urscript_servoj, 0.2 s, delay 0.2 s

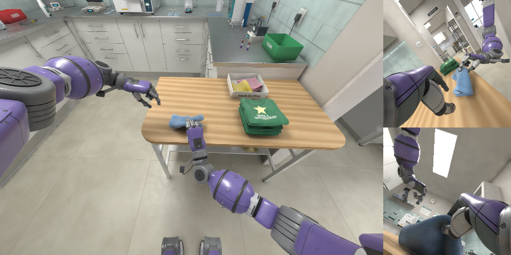R joints 39 17 -57 83 65 53 -48, 530 17 878, 95 24 -20, 20 5 98, 1, tips 15 37 123, 16 60 125, 6 45 63, -10 43 56. L joints 110 28 -122 33 -1 78 71, 605 172 919, 0 -38 -93, 0 93 -38, 20, tips 15 -22 124, 16 -71 125, 6 -44 74, -10 -40 66. Torso joints 434. Base. Head 0 52. Camera 161 0 1310, 62 0 -78, 0 -100 0
servoj([0.6828, 0.2922, -1.0011, 1.4550, 1.1325, 0.9221, -0.8463]) # right
rq_move(253) # right
set_thumb([0.015, 0.037, 0.123]) # right
set_index([0.016, 0.060, 0.125]) # right
set_middle([0.006, 0.045, 0.063]) # right
set_ring([-0.010, 0.043, 0.056]) # right
servoj([1.9237, 0.4946, -2.1234, 0.5753, -0.0247, 1.3672, 1.2445]) # left
rq_move(202) # left
set_thumb([0.015, -0.022, 0.124]) # left
set_index([0.016, -0.071, 0.125]) # left
set_middle([0.006, -0.044, 0.074]) # left
set_ring([-0.010, -0.040, 0.066]) # left
set_torso([0.434])
set_base([0.000, 0.000, 0.0000])
set_head([-0.0017, 0.9019])

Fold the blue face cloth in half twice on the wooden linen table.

servoj([0.6381, 0.3047, -1.0216, 1.4508, 1.0931, 0.9724, -0.8242]) # right
rq_move(255) # right
set_thumb([0.016, 0.049, 0.119]) # right
set_index([0.019, 0.044, 0.119]) # right
set_middle([0.006, 0.044, 0.064]) # right
set_ring([-0.010, 0.042, 0.056]) # right
rq_move(201) # left
set_thumb([0.015, -0.023, 0.124]) # left
set_index([0.015, -0.071, 0.125]) # left
set_ring([-0.010, -0.041, 0.065]) # left
